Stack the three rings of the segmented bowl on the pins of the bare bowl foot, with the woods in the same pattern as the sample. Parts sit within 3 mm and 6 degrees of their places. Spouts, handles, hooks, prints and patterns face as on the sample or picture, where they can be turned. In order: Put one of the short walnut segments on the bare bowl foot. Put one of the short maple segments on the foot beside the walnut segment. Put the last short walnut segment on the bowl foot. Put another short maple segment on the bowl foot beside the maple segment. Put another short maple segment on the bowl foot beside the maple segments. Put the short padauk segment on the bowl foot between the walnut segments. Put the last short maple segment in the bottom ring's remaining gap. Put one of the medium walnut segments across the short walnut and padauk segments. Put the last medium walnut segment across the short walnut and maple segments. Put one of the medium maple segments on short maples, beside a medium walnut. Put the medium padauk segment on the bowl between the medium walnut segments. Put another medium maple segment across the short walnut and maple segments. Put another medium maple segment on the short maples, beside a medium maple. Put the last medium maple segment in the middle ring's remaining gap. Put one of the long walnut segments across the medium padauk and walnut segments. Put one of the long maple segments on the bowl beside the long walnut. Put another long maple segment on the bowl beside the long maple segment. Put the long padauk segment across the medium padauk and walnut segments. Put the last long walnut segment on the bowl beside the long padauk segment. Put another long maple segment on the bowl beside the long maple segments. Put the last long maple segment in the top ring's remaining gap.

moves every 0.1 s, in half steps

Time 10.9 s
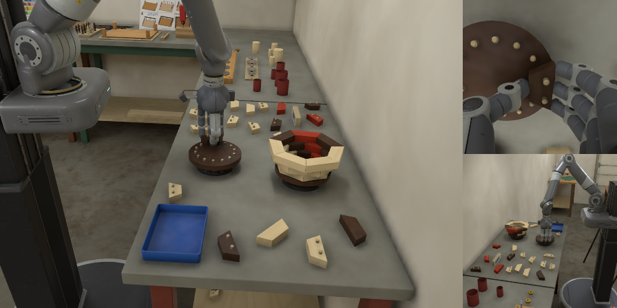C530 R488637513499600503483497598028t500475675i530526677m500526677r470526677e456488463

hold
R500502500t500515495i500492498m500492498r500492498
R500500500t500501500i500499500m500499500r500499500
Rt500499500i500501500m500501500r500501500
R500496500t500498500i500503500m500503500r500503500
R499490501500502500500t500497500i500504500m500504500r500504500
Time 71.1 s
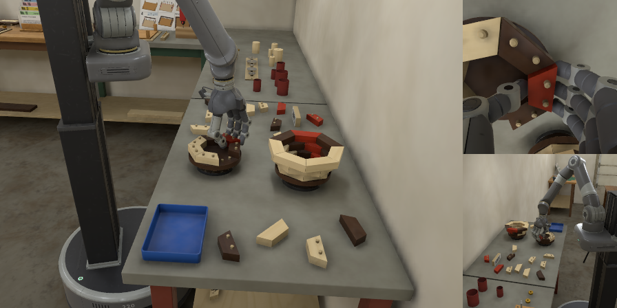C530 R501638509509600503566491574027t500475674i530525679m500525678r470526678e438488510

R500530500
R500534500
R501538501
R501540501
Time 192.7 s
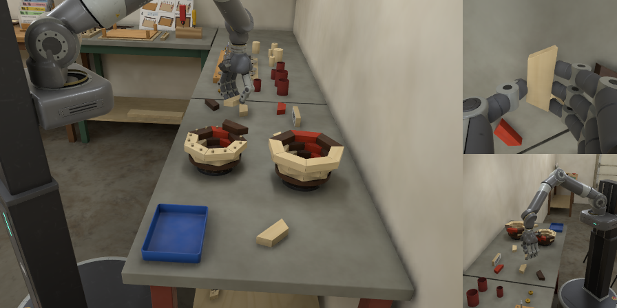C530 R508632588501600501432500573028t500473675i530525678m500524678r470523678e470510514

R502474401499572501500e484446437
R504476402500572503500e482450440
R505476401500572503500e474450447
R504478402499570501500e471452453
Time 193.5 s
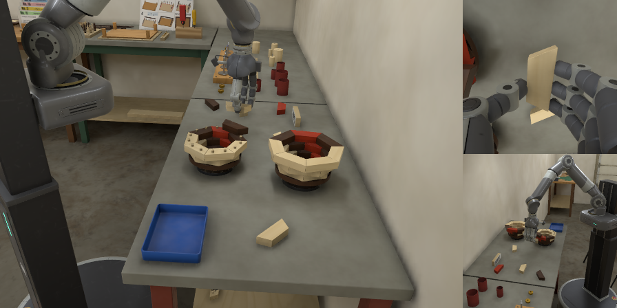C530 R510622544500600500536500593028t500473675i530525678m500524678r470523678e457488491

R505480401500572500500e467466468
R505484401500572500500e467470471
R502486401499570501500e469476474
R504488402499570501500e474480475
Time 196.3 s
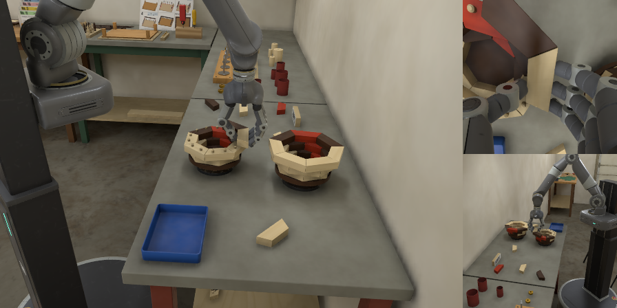C530 R512627495504600503600496500028t500473675i530525678m500524678r470523678e449481476

R499508499
R500502500
R500500500t500524491i500485495m500485495
hold
hold
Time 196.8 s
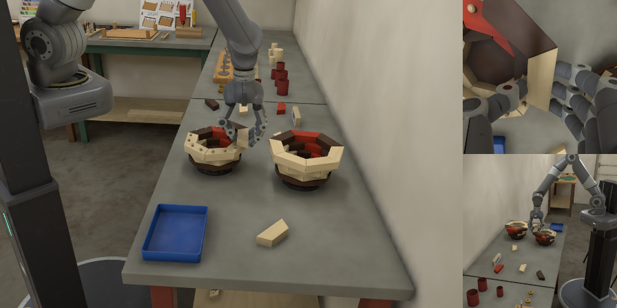C530 R512626495503600503600497500028t500473675i530525678m500524678r470523678e449481476

R500500500t500513496i500492498m500493498r500492498
R500498500t500501500i500500501m500500501r500499500
R500496500t500499500i500502500m500502500r500501500
R500496500t500498500i500503500m500503500r500503500
R500490497500498500500t500497499i500504499m500504499r500504499
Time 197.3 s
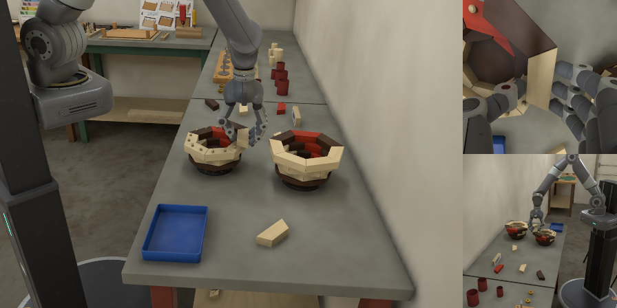C530 R512626495503600504600497500033t500470675i530528678m500527678r470525678e448481476

R502482493500494500500t500492500i500508500m500509500r500511500
R505476479500480500500t500487500i500510500m500511500r500513500
R509474461499466501500t500491500
R514478442499450501500t500495501
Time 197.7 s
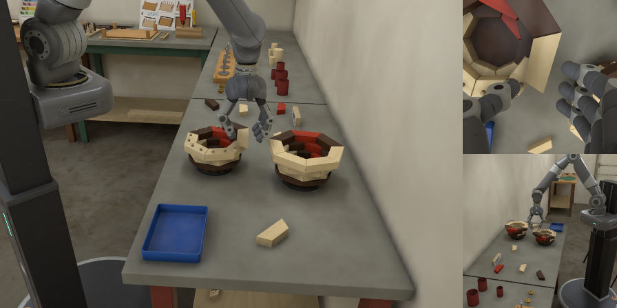C530 R513620488503600503598497520054t500460675i530537678m500537678r470537678e446479473

R517484428499438501500e496510440
R517492420499432501500m500501500
R519496418500430500500
R519500421500430500500
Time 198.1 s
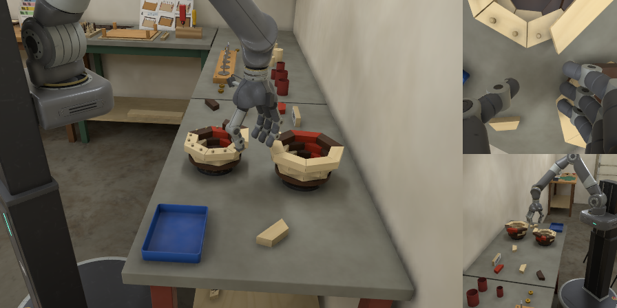C530 R517619471500600504575497566056t500459676i530538678m500538678r470538678e445482459

R519502421497430500500
R517508420497430500500
R519516421499430499500
R519526421499430499500
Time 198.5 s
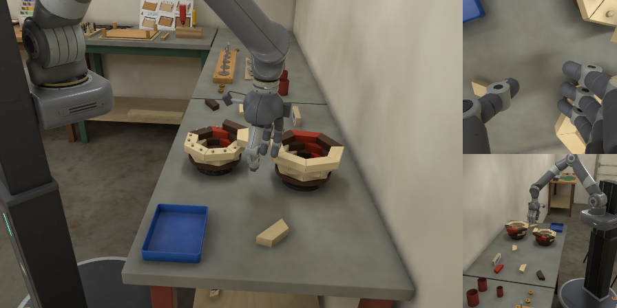C530 R521621453499600503529498596056t500459676i530538678m500538678r470538678e446488447

R519534421497430500500
R519540421499430499500
R519540421497430497500
R517540420497430497500e504550444
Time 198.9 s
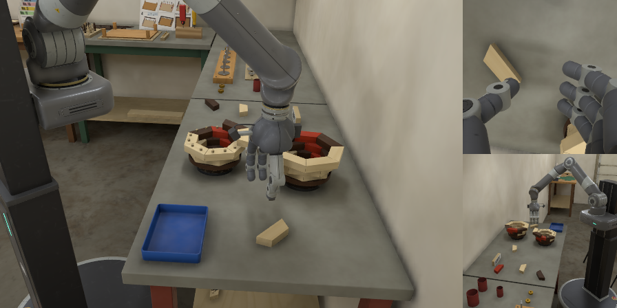C530 R526630435499600501475499597056t500459676i530538678m500538678r470538678e449498435

R517540423499432499500
R516538427500436497500
R514532437500444497500
R509520458499462499500
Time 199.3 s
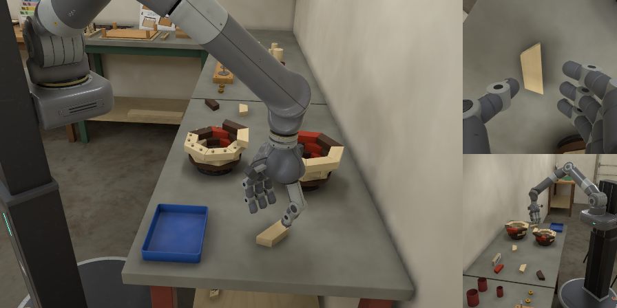C530 R529638420499600501435499576056t500459676i530538678m500538678r470538678e449510424

R506512478499478499500
R502504490
R500500497499498499500
hold
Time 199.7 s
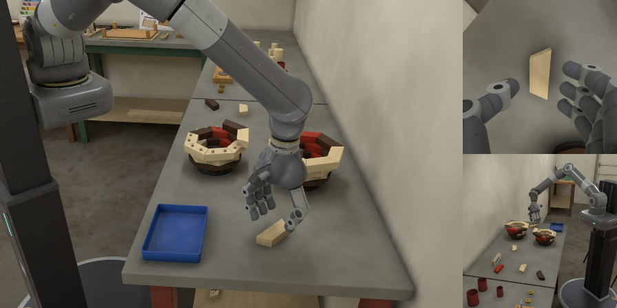C530 R529639418500600500430500571056t500459676i530538678m500538678r470538678e450512423

hold
R500514500t500505500i500495500m500495500r500495500
R500530500500498500500
R500538500t500505500i500495500m500495500r500495500
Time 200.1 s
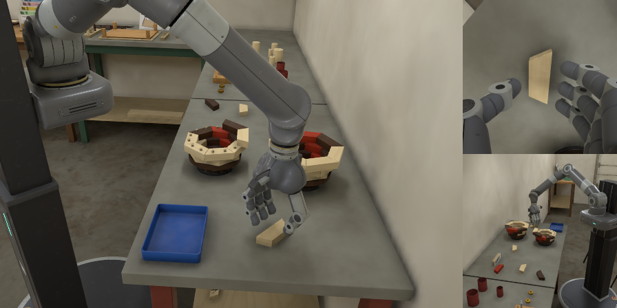C530 R529643418500600500429500571048t500463676i530534678m500534678r470535678e451514422

R500540500500498500500t500506500i500495500m500495500r500495500
R499532501t500506500i500495500m500495500r500495500
R499522501t500506500i500495500m500495500r500495500
R500510500t500506500i500495500m500495500r500495500
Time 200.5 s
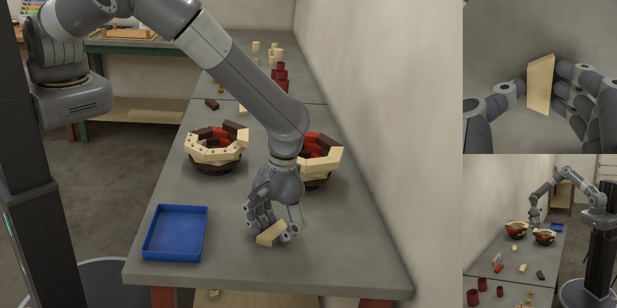C530 R529650418500600500429500570037t500469676i530529678m500529678r470529678e453518421

Rt500506500i500495500m500495500r500495500
Rt500506500i500495500m500495500r500495500
Rt500501500i500495500m500495500r500495500
Rt500506498i500498499m500498499r500498499
R500496500t500517494i500493498m500493498r500493498
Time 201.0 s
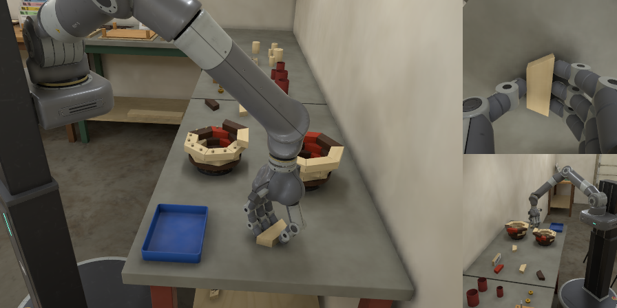C530 R529650418500600500429500570030t500471676i530525678m500525678r470525678e453518421

R500490503t500527489i500489496m500488496r500489496
R498480504500504500500t500528488i500486495m500486495r500486495
R496464510500516500500t500528488i500485495m500485495r500485495
R491450520500530500500t500527489
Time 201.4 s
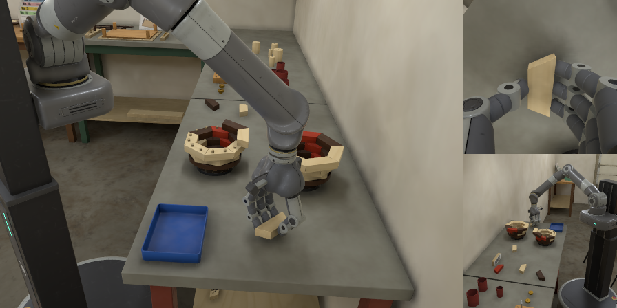C530 R529643419500600500435500576028t500474675i530525678m500525678r470525678e452514423

R487452535500548500500e485454522
R483460543500564500500
R481466546500572500500
R479470548500574500500
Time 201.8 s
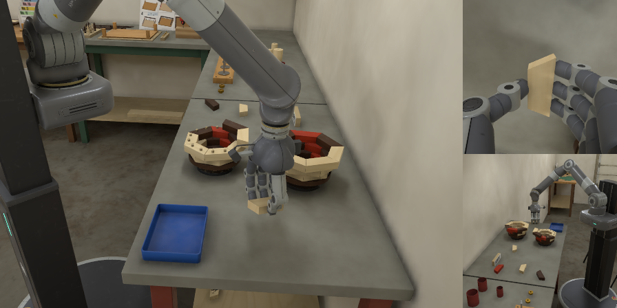C530 R525635429501600500480501598028t500474675i530525678m500525678r470525678e449503430

R479472550501574501500
R481472549501572501500
R482474548501574501500
R481476549501574501500
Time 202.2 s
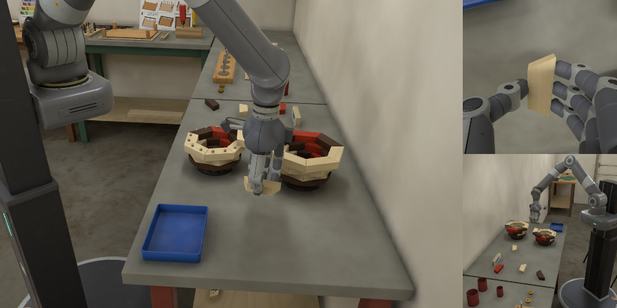C530 R520629440500600500536500593028t500474675i530525678m500525678r470525678e448494440

R481476549500574500500e491466542
R478478549500574500500
R478480549501572501500
R481480549501572501500
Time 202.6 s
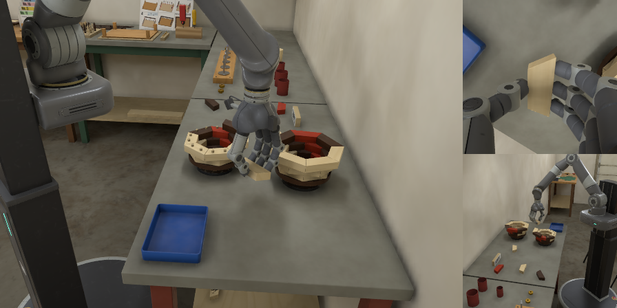C530 R516624451500600500581500559028t500474675i530525678m500525678r470525678e446486450

R481482549501574501500
R479484548501574501500
R479484548500572500500
R481486549500572500500
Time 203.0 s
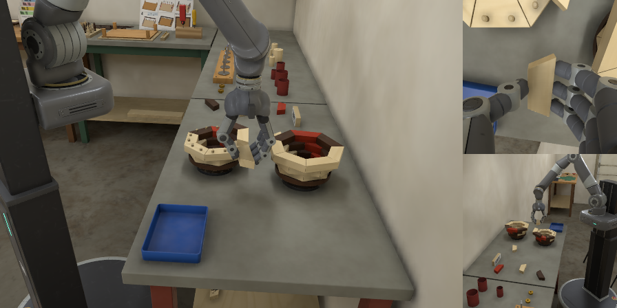C530 R511621462500600500600500506028t500474675i530525678m500525678r470525678e443480462

R481488549501574501500
R481490549501574501500
R481490549499572501500e488484539
R479490548499572501500
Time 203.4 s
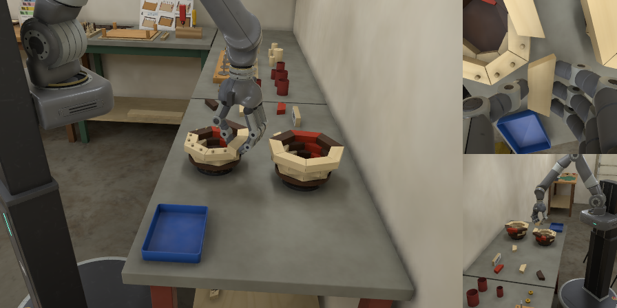C530 R507618473500600500587500451028t500474675i530525678m500525678r470525678e441476471

R481492543500568500500
R484496541500560500500
R489498529500542500500
R494498517500524500500
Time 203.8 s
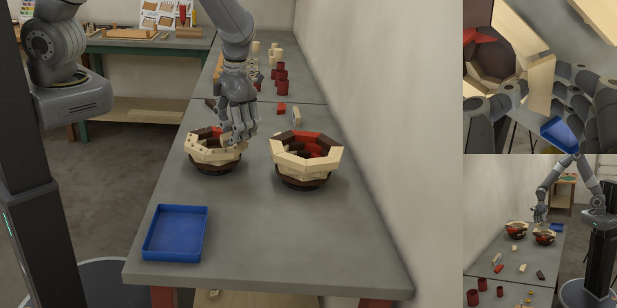C530 R504617481500600500561500421028t500474675i530525678m500525678r470525678e439474479

R497498506501510501500
hold
R500500500500500500500
R500500500
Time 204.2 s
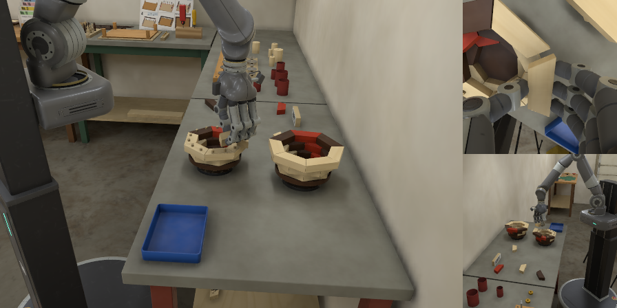C530 R503617481500600500559500419028t500474675i530525678m500525678r470525678e438474479

hold
hold
hold
R500508503496500496500
R498516504492500491500
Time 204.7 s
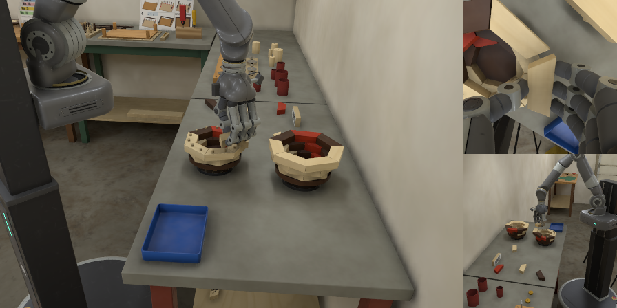C530 R503619481502600498559497419028t500474675i530525678m500525678r470525678e438474480

R498520504
R498520504
R500520503
R497516503
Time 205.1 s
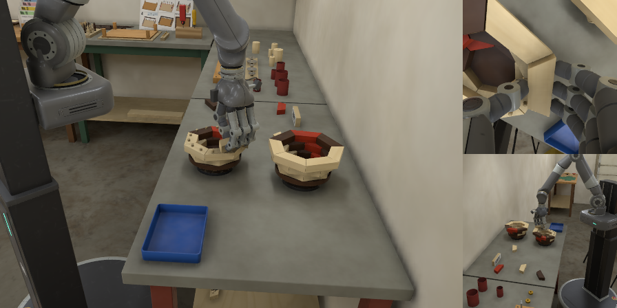C530 R503623482503600496559495419028t500474675i530525678m500525678r470525678e441475482

R499512501
R500512500
R500514500
R500514500
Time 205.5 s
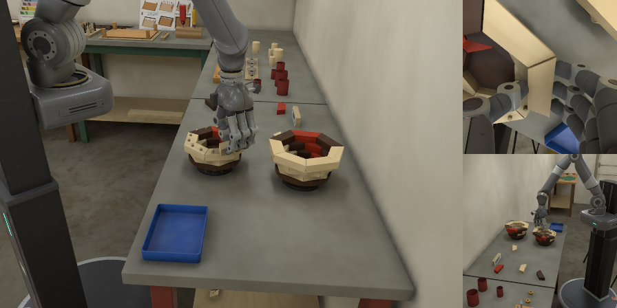C530 R503626482503600496559495419028t500474675i530525678m500525678r470525678e443476482

R499514501
R499514501
R499512501t500526490i500484495m500484495
hold
R499506499500500500500
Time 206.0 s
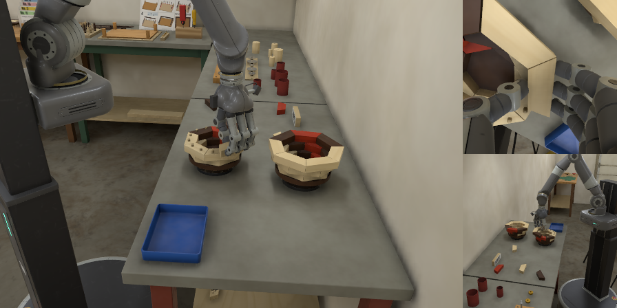C530 R503627482504600496559495419027t500474675i530525678m500525678r470525678e444477482

R499500499
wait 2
R500500500t500519493i500488496m500488496r500488496
R500498500t500507498i500496499m500496499r500496499
Rt500499500i500501500m500501500r500501500
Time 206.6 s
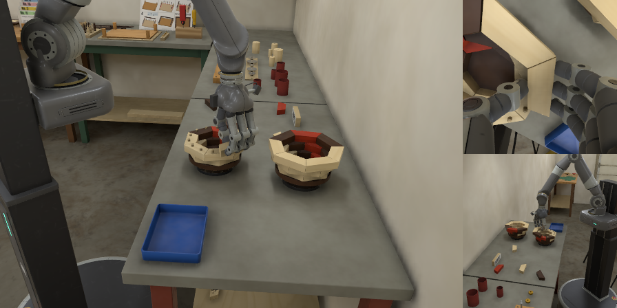C530 R503626482503600496559495419029t500473676i530526678m500526678r470526678e443477482

R499496499t500498500i500502500m500502500r500502500
R500488500500498500500t500497500i500503500m500503500r500503500
R504480502500494500500t500497500i500504500m500504500r500504500
R517472503500482500500t500487500i500511500m500511500r500511500
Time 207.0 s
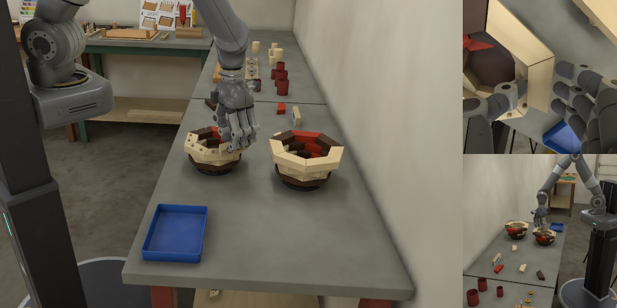C530 R504623482504600497562495422036t500470676i530530678m500530678r470529678e442476482

R528466506500466500500t500489500
R542466509501450501500
R552472511501438501500e512510472
R558478511501432501500
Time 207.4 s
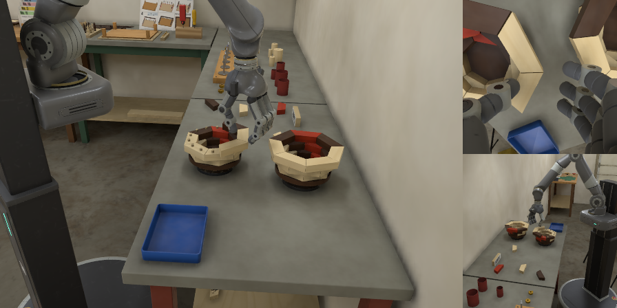C530 R514616484504600499588496453055t500460676i530538678m500538678r470538678e442476478

R558482511500432503500
R556484513500430503500
R558488514501430501500
R558490511501432501500
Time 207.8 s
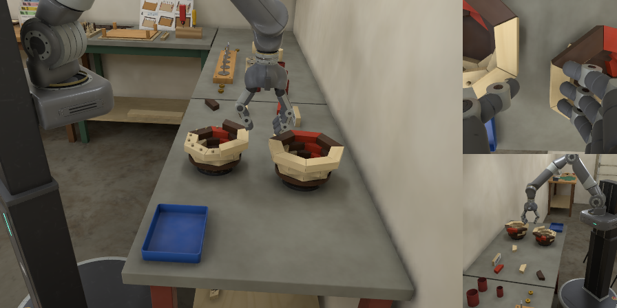C530 R527613487502600501600498505056t500459676i530539678m500538678r470538678e448481473

R558494511499430501500
R559496513499430501500
R558498514499432501500
R552502511500436500500e536536485
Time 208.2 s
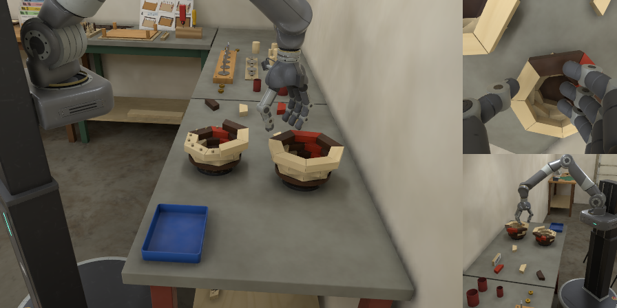C530 R540612490500600500583500556056t500459676i530539678m500538678r470538678e457489470

R544502511500444500500e531534487
R531502506499462499500e521524493
R518502505499480499500
R506500503500492500500
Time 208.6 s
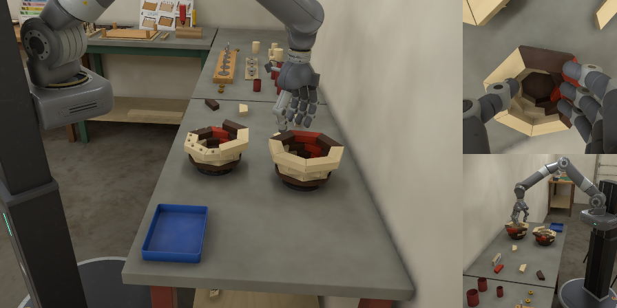C530 R546612491500600500566500575056t500459676i530539678m500538678r470538678e463495469

R501500501
hold
R500500500
hold
B500500508
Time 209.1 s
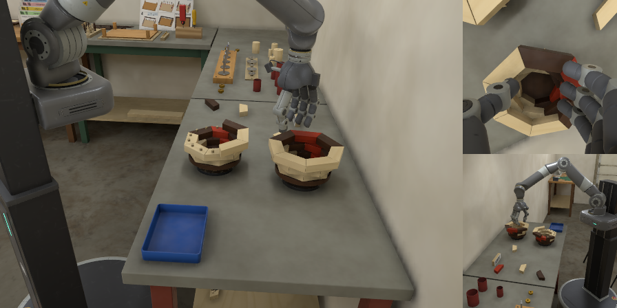C530 R546613492500600500566500575056t500459676i530539678m500538678r470538678e463495469

B500500522
B500500537
R498500504 B500500550
R498500504499498499500 B500500560
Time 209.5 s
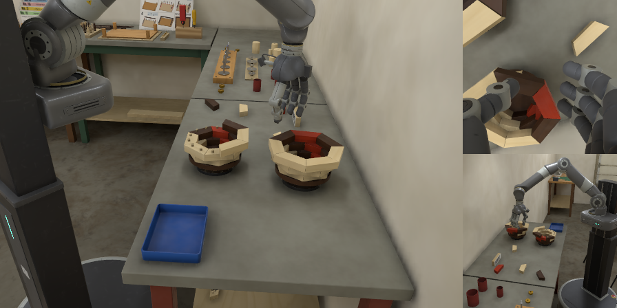C530 R542613513500600500556500583056t500459676i530539678m500538678r470538678e463495477

B500500566
R499498501 B500500569
B500500568
B500500563
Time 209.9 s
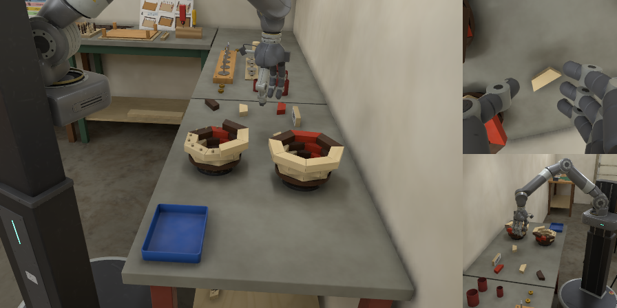C530 R530612546500600500537500593056t500459676i530539678m500538678r470538678e460495495

B500500555
B500500544
B500500531
R501500499 B500500516
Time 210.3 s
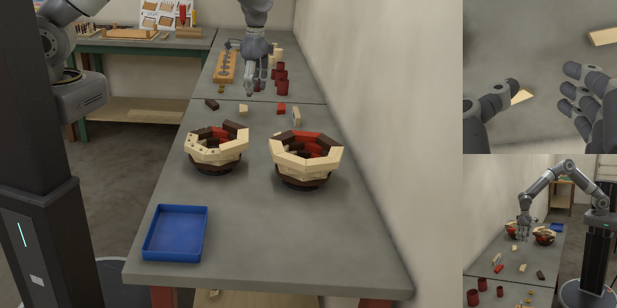C530 R520612564500600500525500597056t500459676i530539678m500538678r470538678e456495506

R503500494 B505500506
R502500496501502501500 B518500505
B534500511
R501504510 B543501515
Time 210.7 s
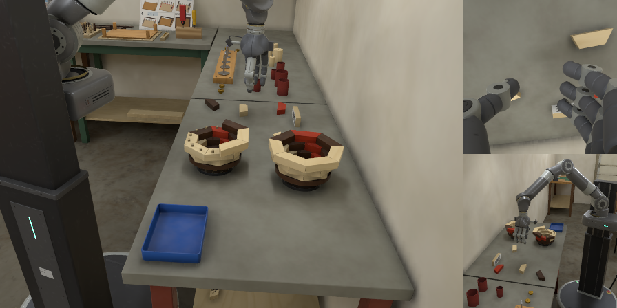C530 R522612576500600501524499597056t500459676i530539678m500538678r470538678e458495514

B542501516
B533500511
B517500505
hold
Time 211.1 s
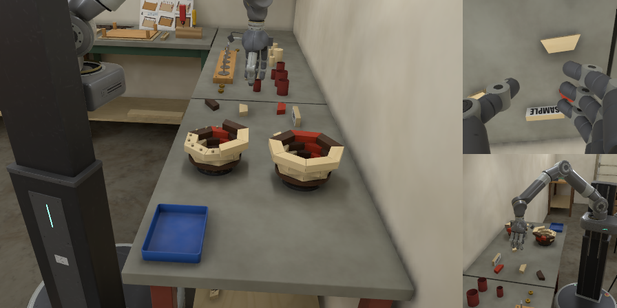C530 R523613592500600500521500598056t500459676i530539678m500538678r470538678e462495531

hold
hold
hold
hold
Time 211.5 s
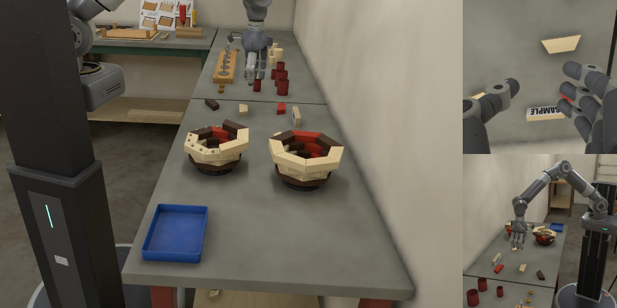C530 R523613592500600500521500598056t500459676i530539678m500538678r470538678e462495531

hold
hold
hold
R506502503500494500500
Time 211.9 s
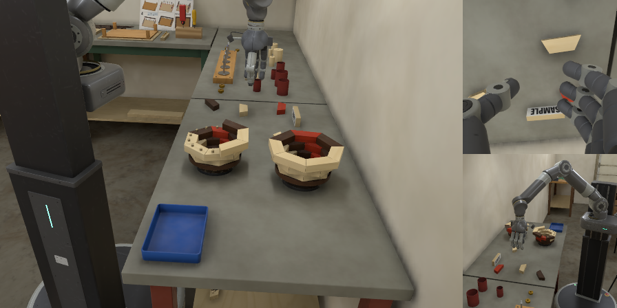C530 R523613592500600500520500598056t500459676i530539678m500538678r470538678e462495531

R511504506500484500500
R524512516499468499500
R535518525500452497500
R542524529501440499500
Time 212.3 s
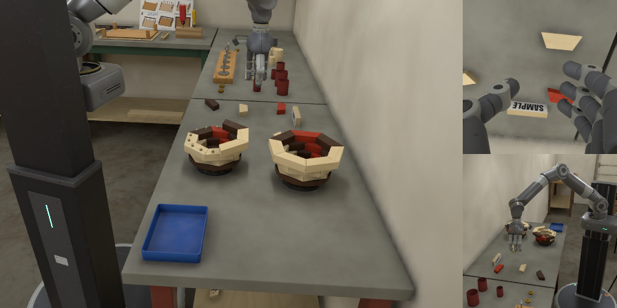C530 R529616596501600500491500600056t500459676i530539678m500538678r470538678e466500532

R549528531500434497500
R549532534500432497500
R547536535502430496500
R550538532503430497500
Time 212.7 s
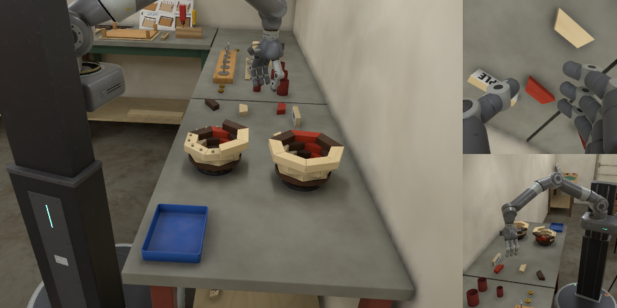C530 R540623603502600501441500581056t500459676i530539678m500538678r470538678e473514537

R552540531503432497500
R550546532503432497500
R547548532503432497500
R545546529503436497500
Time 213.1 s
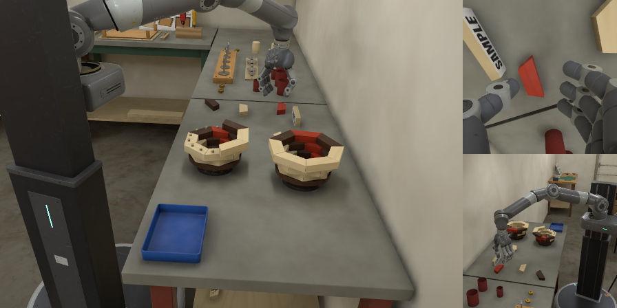C530 R551633610501600504409499541056t500459676i530539678m500538678r470538678e479533544

R539540526503444497500
R529528519502462496500
R517516512502480496500
R507506504501492499500
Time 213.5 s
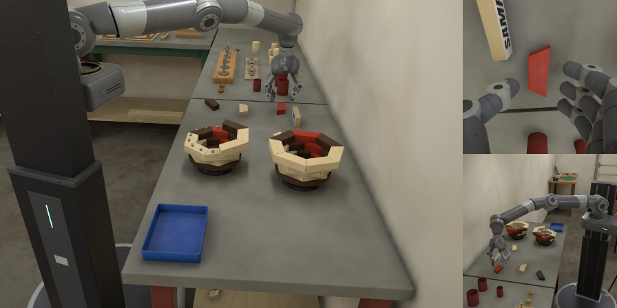C530 R556639614501600505401500516056t500459676i530539678m500538678r470538678e479549551

R503500500
hold
hold
hold
hold
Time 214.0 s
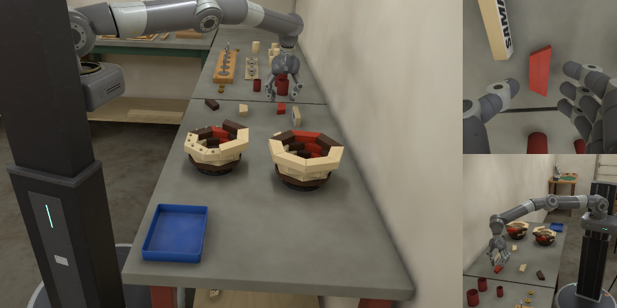C530 R556639614501600505401500516056t500459676i530539678m500538678r470538678e479550552

R500514500t500505500i500495500m500495500r500495500
R500530500
R500540500t500505500i500494500m500495500r500495500
R500540500t500505500i500494500m500494500r500495500
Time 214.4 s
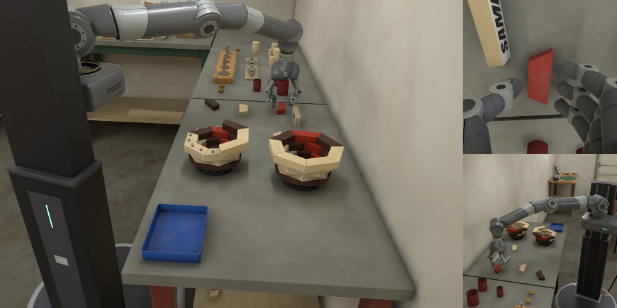C530 R556645614500600505401500516047t500464676i530533678m500534678r470534678e478554553

R500534500t500505500i500494500m500494500r500495500
R501522501t500505500i500494500m500494500r500495500
R500512500t500505500i500494500m500494500r500495500
R500502500t500505500i500494500m500494500r500495500
